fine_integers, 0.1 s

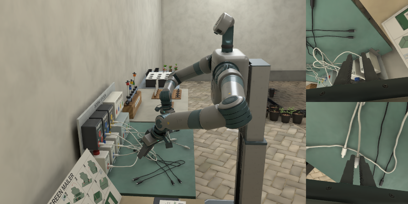R 391 -192 64, -10 -7 -99, 59 -81 0, 13. L 495 404 195, 47 -34 -82, 58 82 0, 25. Base. Camera 288 1671 887, 11 -94 -31, -99 -11 -3
39143,-19210,6404,29455,9600,-1781,1342,49506,40384,19506,7720,24230,-2466,2544,0,0,0

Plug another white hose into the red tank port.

41575,-18273,9643,30994,3700,-2024,31,49504,40400,19495,7722,24234,-2461,2544,-6,1,0
